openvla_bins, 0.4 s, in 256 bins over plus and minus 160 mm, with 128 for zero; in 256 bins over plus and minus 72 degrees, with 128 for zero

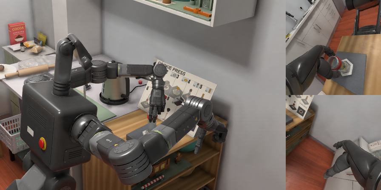R 233 178 1354, -5 88 47, 76 -28 59, 96, tips 15 -12 123, 23 106 124, 6 106 125, -10 40 66, -21 39 60. L 48 104 1859, -6 88 47, 6 -46 88, 60, tips 15 -8 124, 24 -84 125, 7 -84 126, -10 -41 61, -22 -40 55. Base. Camera 1114, 4 -88 -47

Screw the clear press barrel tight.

128 128 128 128 128 128 255 128 128 128 128 128 128 128 128 128 128 128 128 128 128 128 128 128 128 132 62 93 158 128 128 128 128 128 128 128 128 128 128 128 129 129 128 130 128 128 128
